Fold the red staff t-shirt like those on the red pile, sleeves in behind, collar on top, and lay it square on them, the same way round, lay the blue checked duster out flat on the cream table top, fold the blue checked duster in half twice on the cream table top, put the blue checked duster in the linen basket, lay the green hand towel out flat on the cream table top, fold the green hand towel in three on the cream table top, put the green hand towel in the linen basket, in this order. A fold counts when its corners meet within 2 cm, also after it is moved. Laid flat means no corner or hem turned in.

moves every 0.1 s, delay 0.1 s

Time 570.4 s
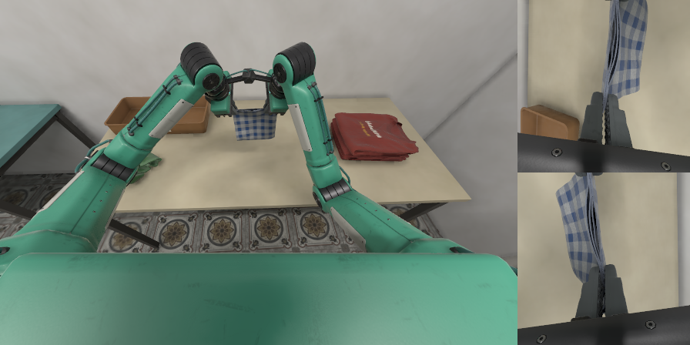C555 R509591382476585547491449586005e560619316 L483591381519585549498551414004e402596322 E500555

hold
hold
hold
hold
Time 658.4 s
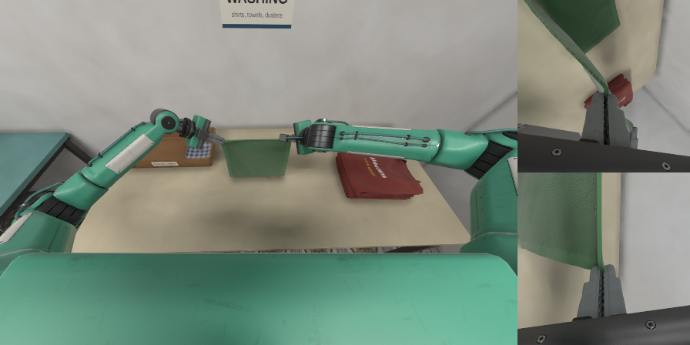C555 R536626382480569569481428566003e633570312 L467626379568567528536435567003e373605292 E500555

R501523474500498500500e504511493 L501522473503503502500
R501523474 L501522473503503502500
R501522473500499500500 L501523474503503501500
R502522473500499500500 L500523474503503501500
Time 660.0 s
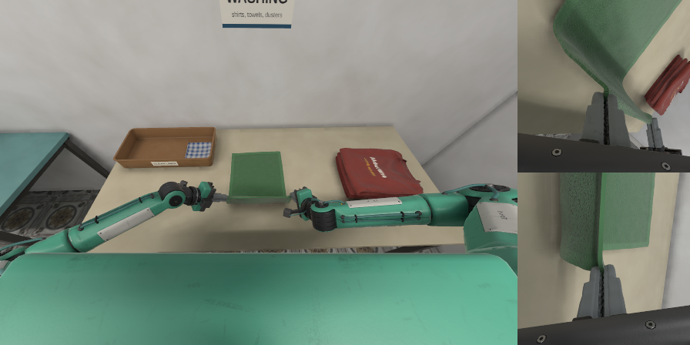C555 R538666338474568568476427564003e640595294 L469666335568567529551428546003e362613260 E500555

R501521475501498500500 L500520475503503502500
R501519477e499509492 L500519477503503502500
R501515482 L501516482
R501511487 L501511487501502501500
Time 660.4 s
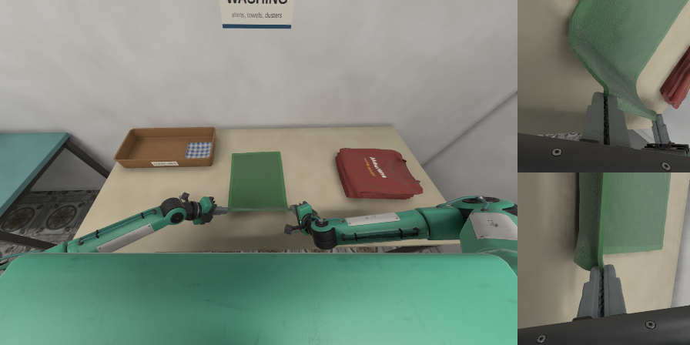C554 R538676328472567569475426563003e639602290 L469675325569567529555427540003e361614254 E500555

R501506493 L500506492501501501500
R501501497500499500500
L500499499
R500499499
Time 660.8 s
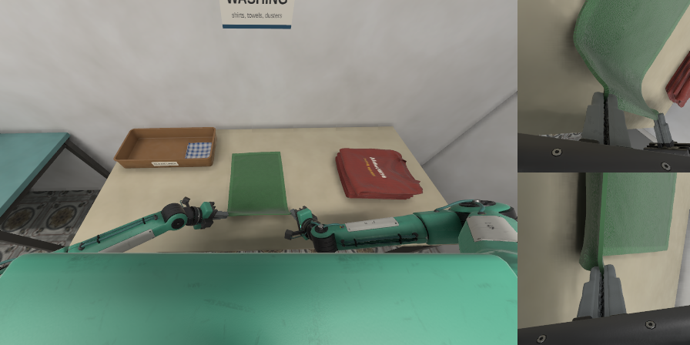C555 R539678326472567568475426563003e639603288 L470678323568567528556427539003e362614252 E500555

hold
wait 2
R501502495 L500502495501501500500
R501506491 L500506491
R501510487 L500510487502502501500
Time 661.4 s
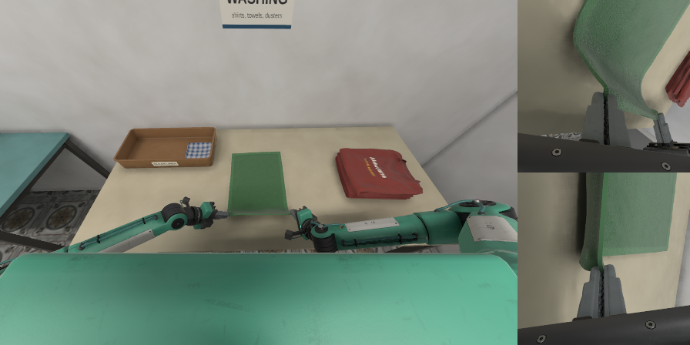C555 R539678325472568568475426563003e639604288 L470678322568567528556427539003e361614252 E500555

R501512483500499500500 L501511484502502501500
R501513482 L501512482502502501500
R501513482500499500500 L500513482502502501500
R501513483 L500513483502502501500
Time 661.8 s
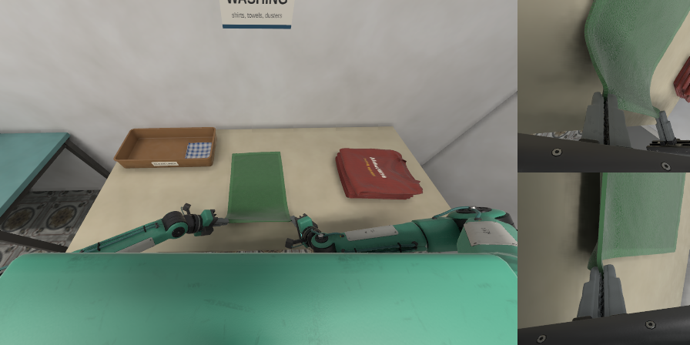C555 R539683319471567568474426562003e639607284 L470683316569567528558426535003e362615249 E500555

R501513483501499500500 L501513483502502501500
R501512483501498499500e498506496 L501513482503502501500
R501512482e498506497 L501512482503502501500
R501512482500499500500 L501512482503503501500
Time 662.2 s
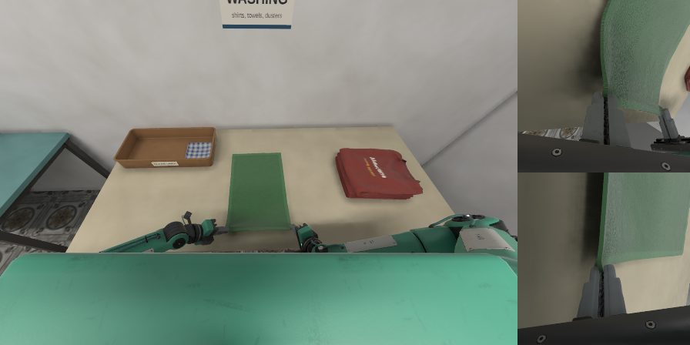C554 R539689312470567568473426561003e638610281 L470689309569567529559426531003e362616244 E500555

R501512482 L501511482502503501500
R501511483500499500500 L500510482502502501500
R501509484 L500509484
R501507486 L501508487501501501500
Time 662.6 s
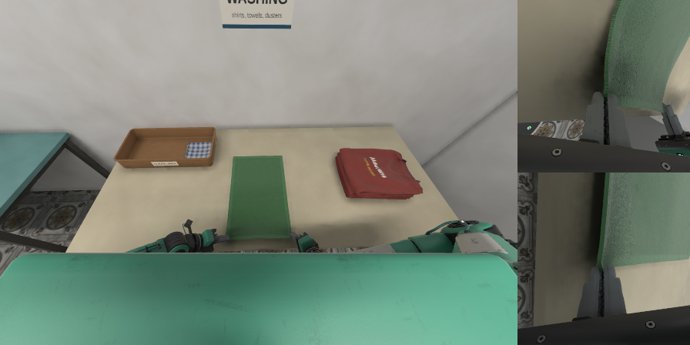C554 R539694305470567568473426561003e638613278 L470694302569567528561426526003e362617240 E500555

R501505489 L501505490
L500502494
hold
hold
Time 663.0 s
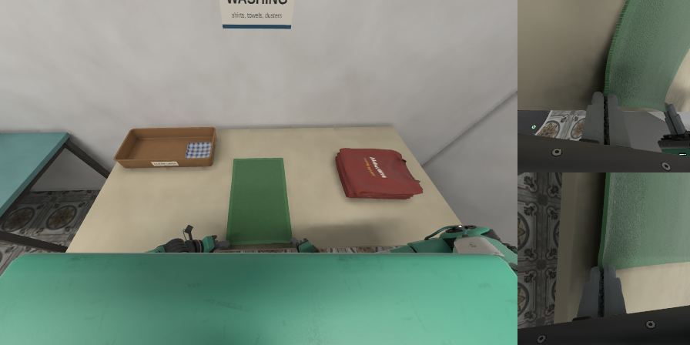C554 R540697301469567568472426561003e637615276 L471697298569567528562426525003e363618238 E500555

hold
R500499499500500500513 L500499499500500500513
hold
hold
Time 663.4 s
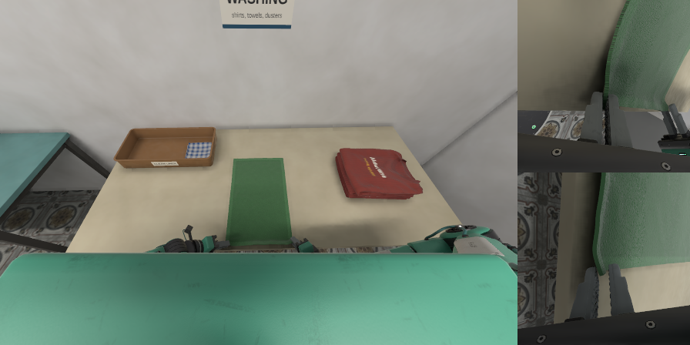C554 R540697301469567567472426561016e637615276 L471697298569567528562426526014e363618238 E500555

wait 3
R502499496 L497498498
R504498492 L493497497
R505495489 L490495495
R505492489 L488493494
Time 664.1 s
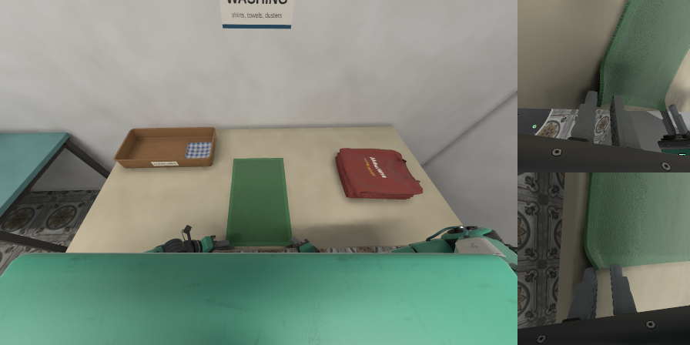C554 R540696299469567567472426561016e638615275 L469696297568567528562426526016e362616238 E500555

R506489492e507492498 L488490494
R506487495e507491500 L490487495
R505487497 L492487496
R505489496 L493488496
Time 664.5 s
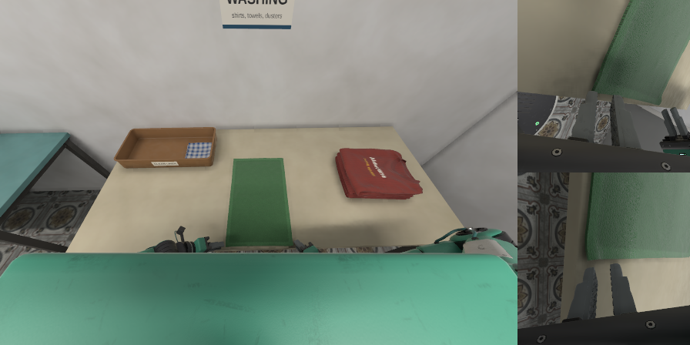C554 R543692296469567567472426561016e641612274 L464692295569567528562426526016e358610237 E500555

R504491496 L494490496
R503493497 L495493497
R502496498 L498496498
hold
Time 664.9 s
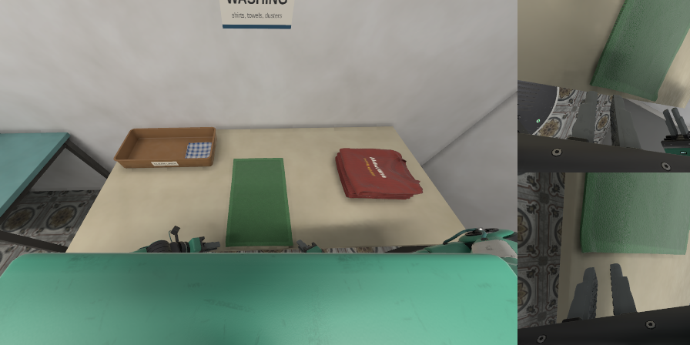C554 R544689295469567567472426561016e643610273 L462688294568567528562426526016e355606237 E500555

hold
hold
hold
R499499500500500501500 L501499500503502502500
R499499501 L502499500507505504500
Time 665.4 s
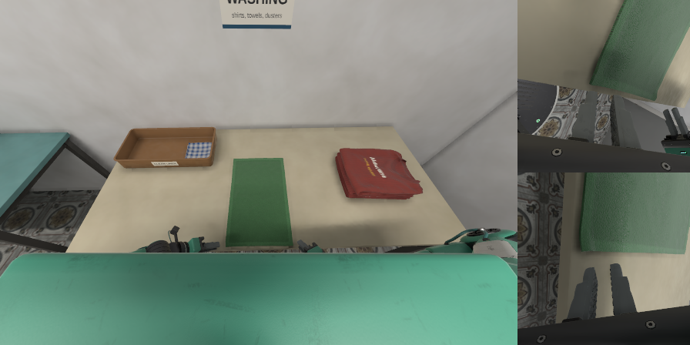C554 R545688295469567567472426561016e644609273 L461688294568567528562426525016e355605237 E500555

R498500503499500502500 L502499501510508507500e502503500
R497500503499500503500 L503499501511510509500
R497499504499500503500 L504498502512510509500
R497499503499500503500 L503498502513510509500
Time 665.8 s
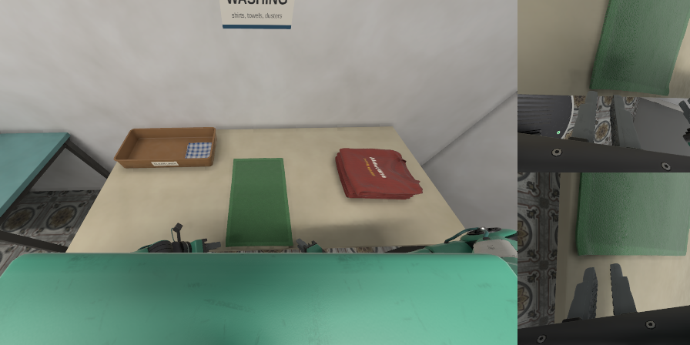C554 R544688297467567567475426562016e644609273 L462688295565570530572431506016e355607236 E500555

R497499503499500503500 L502498501513511509500
R497500503498500502500 L503498500513511509500
R497500504498500502500 L504498501513511509500
R497499504499500503500 L504498502513510509500
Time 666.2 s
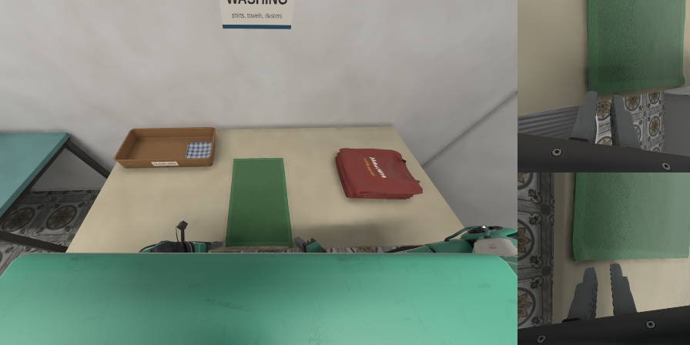C554 R542688298465567565478427564016e644608274 L464687296560572534580443481016e357609235 E500555

R497499503499500503500 L503498502513510509500
R497500503499500503500 L503498501512511509500
R497500503499500503500 L503498501512511509500
R497499503499499503500 L503498502513510509500
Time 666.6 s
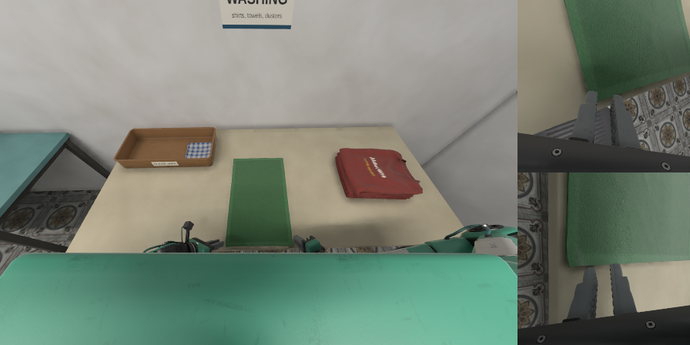C554 R541688300462567564481427565016e644608275 L465687297556573539581459459016e358611234 E500555

R497499503498499502500 L504498502513510509500
R497500503498500502500 L504498502513511509500
R497500504499500503500 L503497502513511510500
R497500504499500503500 L503498501513510509500
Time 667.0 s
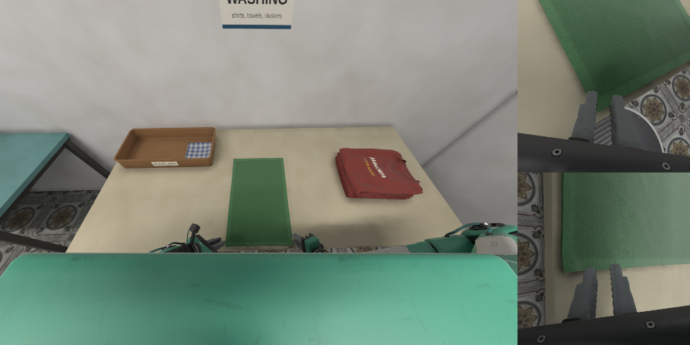C554 R540688302459567562483428567016e644607275 L466686298553573544578478442016e360613234 E500555

R497499503499500502500 L503498501512510509500
R497499502499500502500 L503499502512511510500
R498500502 L504501503512511511500
R499501503 L504503503511511511500
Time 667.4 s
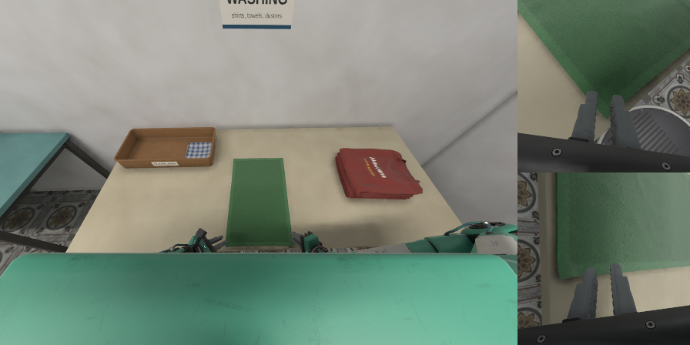C554 R538689304457566561486428568016e644607276 L468686299550571550568504427016e361615234 E500555

R498501502 L503502504510511511500
R498501502e497501505 L503503504510511512500
R499501502e498500505 L504503504510510512500
R499501502e498501503 L504503503510510512500
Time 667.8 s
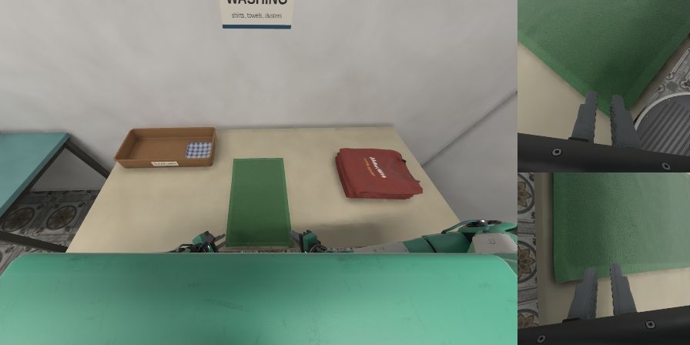C554 R537689305456566561486428568016e643607277 L469687301546572553552527419016e363618237 E500555

R499501502e498501502 L504502503510511511500
R499501502e498501502 L504502504510511511500
R498501502e498501502 L504502504510511512500
R498501502e498502502 L503503504511511512500
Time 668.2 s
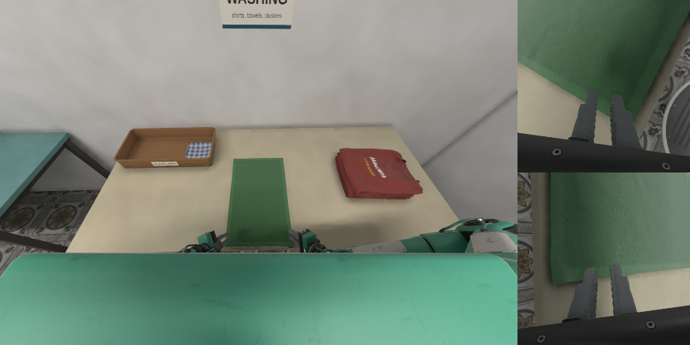C554 R537690306457566561486428568016e642608278 L471688303542571557533547418016e365620240 E500555

R498501501e498502502 L503503504511510512500
R498501501e498501503 L504502503510510512500
R498501502 L505502503510511511500
R499502502 L504503504510511511500
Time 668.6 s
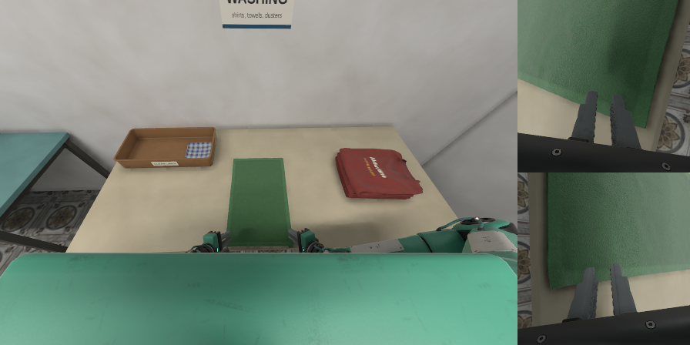C554 R536691307456566561486428568016e641608279 L473690305539569561510563423016e367623243 E500555

R499504501 L503505503508509510500
R499507501 L502508501506506507500
R499509500 L501510501504503504500
R500509499 L501511500
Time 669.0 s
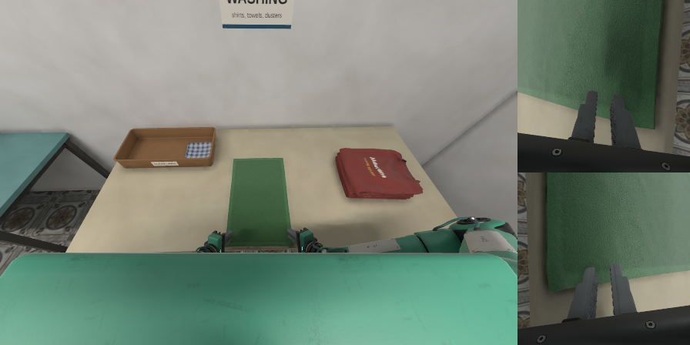C554 R536693308457566561486428568016e640609279 L474693306538567565493572431016e369625245 E500555

L500507499
R500501499
hold
hold
R500501499 L500500499
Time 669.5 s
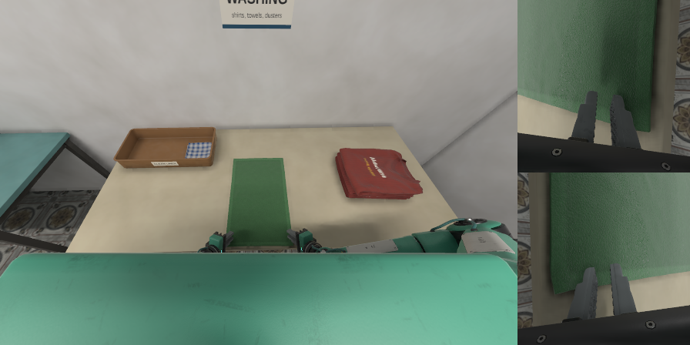C554 R536695308456566561486428568016e639611279 L474695306537566565492572431016e370626245 E500555

R500502499 L500501499
R500502499 L500502499
R500503499 L500503499e500500504
R500504499 L500503499
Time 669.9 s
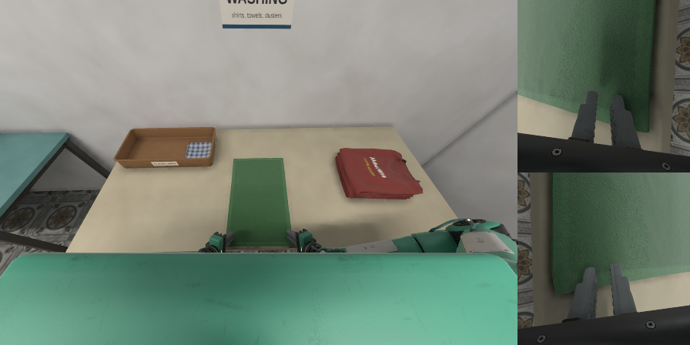C554 R535696308456566561486428568016e639611279 L474696306537566565492572431015e371626245 E500555

R500504499 L499503500
R500502499 L500503500
R500502499 L500503500
hold
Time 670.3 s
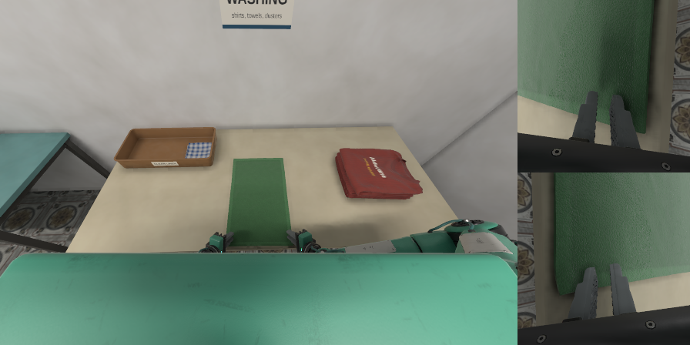C554 R535697308456566561486428568015e639612279 L474697307538566565492572431014e371626246 E500555

L500503500
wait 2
R500502498 L500503498
R500502496 L500503496
R500502492 L500503493
R501502490 L500502490
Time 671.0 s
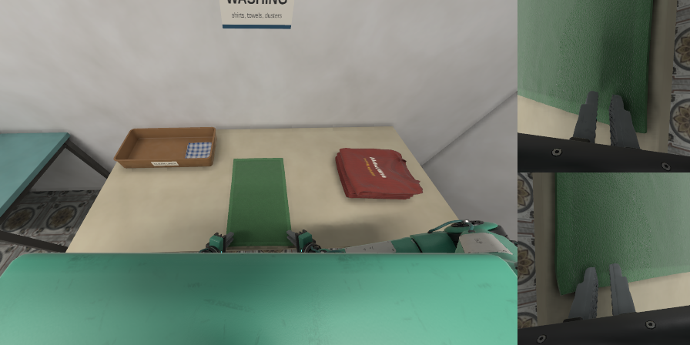C554 R535698307456566561486428568014e639612278 L474697306537566565492572432014e371626245 E500555

R501502489 L500502488
R501502488 L500502488
R501502488 L500502489
R501502489 L500502490
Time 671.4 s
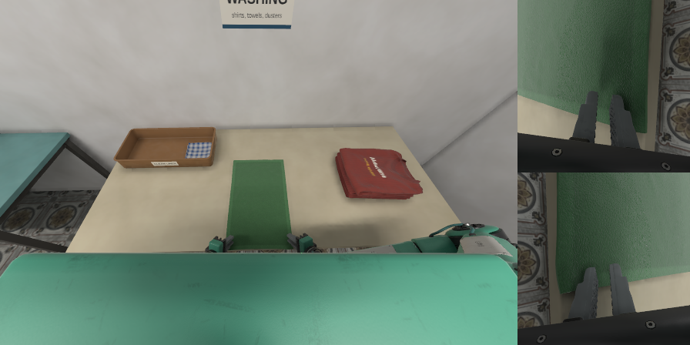C554 R536697304456566561486428568014e639613277 L474697303537566565492572432014e371626243 E500555

R501502490e500500500 L500502490
R501502491 L500502490
R500502492 L500502491
R500502493 L500502493
